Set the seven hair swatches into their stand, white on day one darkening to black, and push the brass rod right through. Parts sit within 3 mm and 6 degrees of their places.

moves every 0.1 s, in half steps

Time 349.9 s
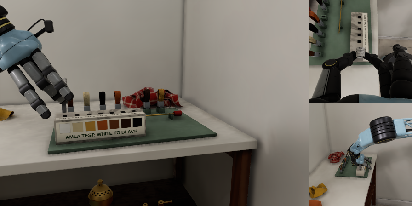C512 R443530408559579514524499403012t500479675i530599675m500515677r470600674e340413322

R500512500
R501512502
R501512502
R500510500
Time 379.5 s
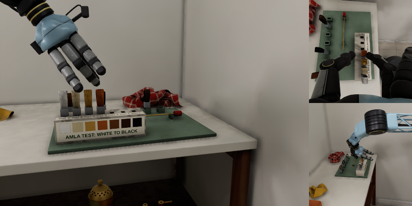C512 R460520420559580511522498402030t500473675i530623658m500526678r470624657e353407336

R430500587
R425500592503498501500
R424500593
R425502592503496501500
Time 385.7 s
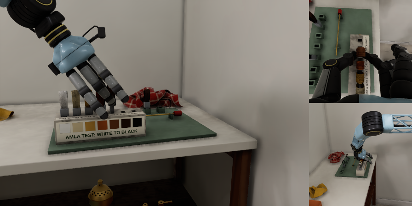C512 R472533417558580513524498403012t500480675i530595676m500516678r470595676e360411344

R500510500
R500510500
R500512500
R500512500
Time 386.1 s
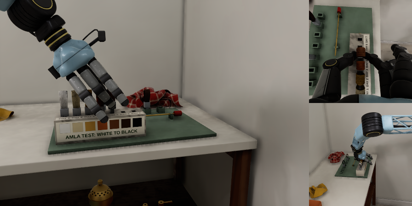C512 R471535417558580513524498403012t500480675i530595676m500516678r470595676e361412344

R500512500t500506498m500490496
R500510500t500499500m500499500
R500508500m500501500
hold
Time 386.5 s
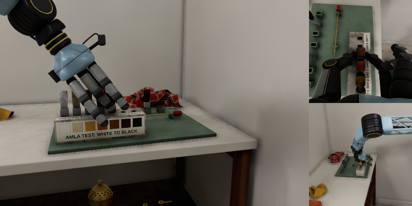C512 R471538417558580513524498403015t500479675i530595676m500517678r470595676e361414345

Rt500499500m500501500
R502500499
Rt500495500i500502499m500505500r500502499
Rt500492500i500515492m500509499r500515492
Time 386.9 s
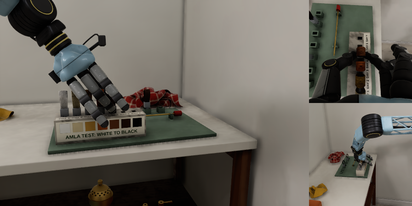C512 R472538417558580513524498403018t500477675i530595676m500519678r470595676e361414345

Ri500517491m500507500r500520488
Rt500496500i500517490r500520487
Rt500500501i500516489r500516489
R500492500t500501500i500513490r500511491
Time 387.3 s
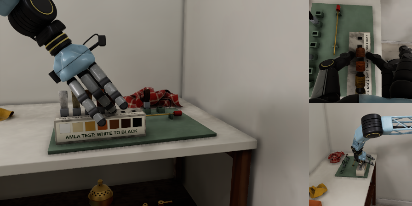C512 R472538417558580513524498403031t500471676i530614665m500525678r470617663e361414345

R500472500i500510492r500507494
R500446500r500504497e497454490
R500422500
R502420508
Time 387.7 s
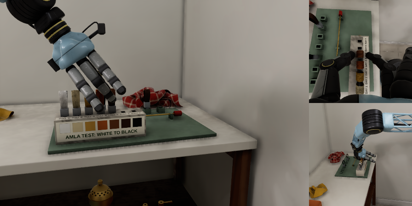C512 R472528417558580513524499403030t500472676i530624658m500526678r470625657e361406343

R508442523
R517470543
R528490571
R536498592
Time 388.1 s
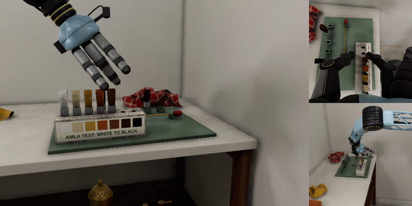C512 R475520425558580513524498403030t500472676i530624657m500526678r470624657e364405346

R539500602502498499500
R541500606
R541500606
R542500607503500501500
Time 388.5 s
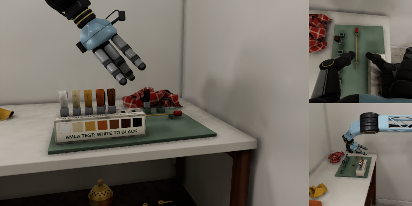C512 R483520446559580513524498403030t500472676i530624657m500526678r470624657e375415356

R540500608
R539504602
R536512592
R528524576
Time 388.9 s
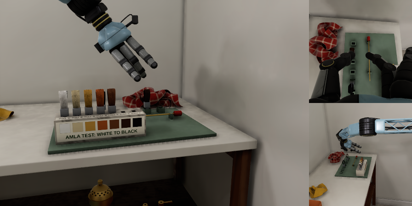C512 R491521467558580513524499403030t500472676i530624657m500526678r470624657e392426365

R520542553504498500500
R511548533e540538514
R504538516
R501520506
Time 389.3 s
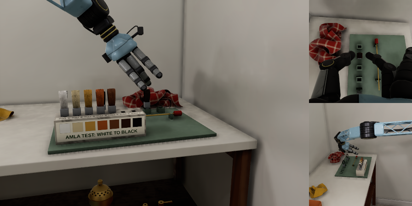C512 R494529475559580514524500403030t500472676i530624657m500526678r470624657e401434368

hold
hold
hold
R499516498
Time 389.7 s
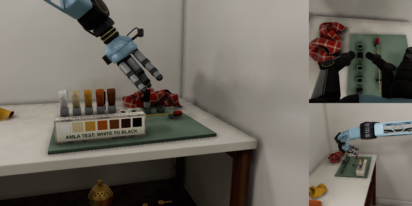C512 R494530475558580515525500403030t500472676i530624657m500526678r470624657e401435368

R499532498
R499554498
R502564499
R500564500
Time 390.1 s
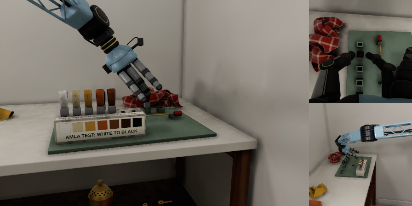C512 R494539475559580515525500403030t500472676i530624657m500526678r470624657e403441368

R500552500t500501500m500498500
R498534501t500504500m500495500
R500518500m500495500
R500508500t500504500m500495500
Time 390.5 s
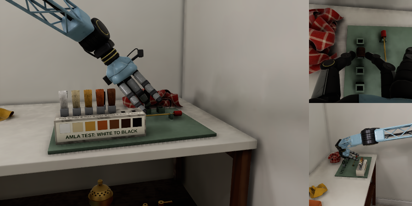C512 R494547475559580515525500403024t500474676i530624657m500522678r470624657e406447368

Rt500504500m500494500
Rt500504500m500495500
Rt500504500m500494500
Rt500504500m500494499
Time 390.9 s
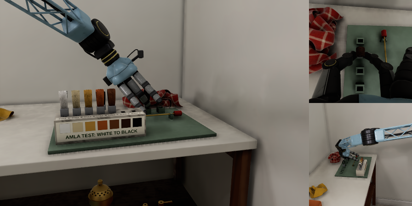C512 R494548475558580515525500403016t500478676i530624657m500517679r470624657e406447368

R500488500t500502499m500494498
R500466500t500507497i500497503m500487494r500497503
R498436497t500512495i500493506m500480491r500493506
R497408490t500513495i500493506m500480491r500493506
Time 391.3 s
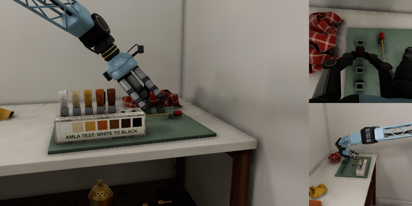C512 R494542474558580515525501403013t500479675i530622660m500515678r470622659e404443368

R492398473t500513495i500492506r500492506
R487406448i500492506r500492506
R479434425i500492506r500492506
R476464408i500492505r500492505e423430465
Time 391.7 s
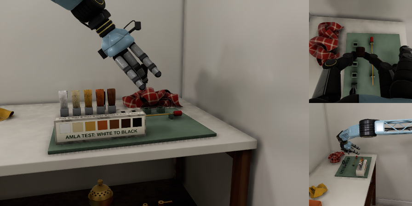C512 R491524465558580516525501403012t500480675i530613667m500515678r470613667e391426364

R474488400i500492505r500492505e429442464
R475498397
R473502398i500493504r500493504
R473500398
